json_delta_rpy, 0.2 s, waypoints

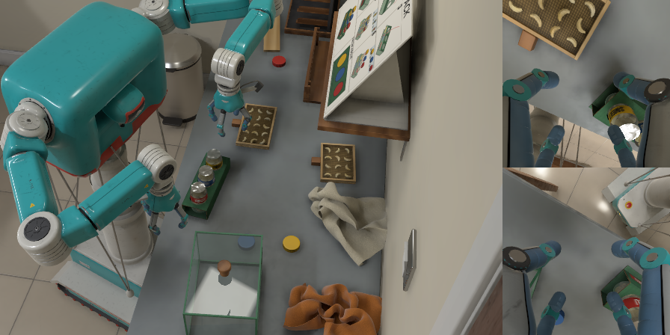R 402 -210 104, -1 0 -100, -9 100 0, 71, tips 0 -42 123, 42 0 123, 0 42 123, -43 0 123. L 372 141 123, 0 -1 -100, 99 12 0, 75, tips 0 44 123, 45 0 123, 0 -44 123, -44 0 123. Base. Camera 1062 -912 1419, -33 56 -76, 86 51 0

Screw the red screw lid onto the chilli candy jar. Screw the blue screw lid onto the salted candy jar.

{"right": {"position": {"x": 6.9, "y": 12.0, "z": -0.4}, "rotation": {"roll": 0.0, "pitch": 0.0, "yaw": -18.5}, "thumb": {"thumb_x": 0.0, "thumb_y": -0.6, "thumb_z": -0.4}, "index": {"index_x": 0.0, "index_y": 0.0, "index_z": -0.4}, "middle": {"middle_x": 0.0, "middle_y": 0.0, "middle_z": -0.4}, "ring": {"ring_x": -0.2, "ring_y": 0.0, "ring_z": -0.8}}, "left": {"position": {"x": -10.1, "y": 59.0, "z": 0.7}, "rotation": {"roll": 0.1, "pitch": 0.5, "yaw": 10.5}, "thumb": {"thumb_x": 0.0, "thumb_y": 0.2, "thumb_z": 0.0}, "index": {"index_x": -0.4, "index_y": 0.0, "index_z": -0.1}, "middle": {"middle_x": 0.0, "middle_y": -0.8, "middle_z": -0.3}, "ring": {"ring_x": -0.1, "ring_y": 0.0, "ring_z": -0.1}}}
